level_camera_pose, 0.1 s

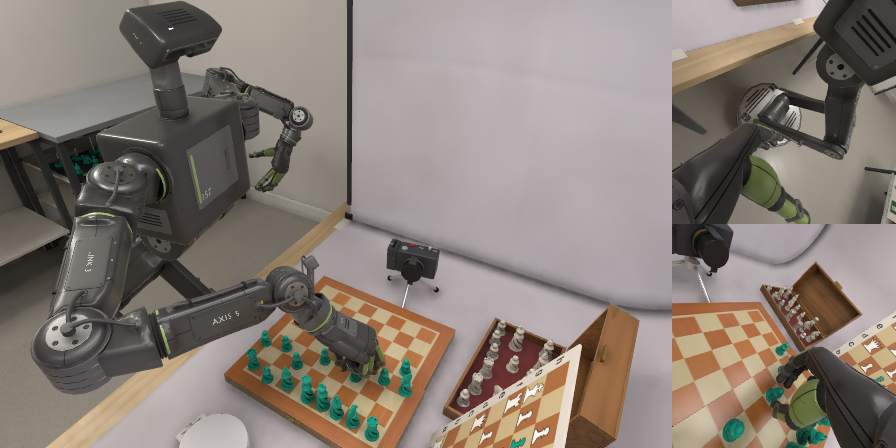R 26 646 512, 1 100 0, 100 -1 -9, 25, tips 15 27 124, 23 67 125, 7 67 125, -10 40 66, -21 39 60. L -266 598 1235, -87 48 10, -24 -60 76, 96, tips 15 12 123, 21 -106 124, 4 -106 125, -13 -107 122, -28 -104 102. Base. Camera 1453, -1 55 84, 100 1 0
R506661378501600500600499491025t500500500i500500500m500500500r500500500l500500500 L433649559413548510476440576096t500500500i500500500m500500500r500500500l500500500 B500500500

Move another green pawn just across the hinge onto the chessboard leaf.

R506664378501600500600499491025t500500499
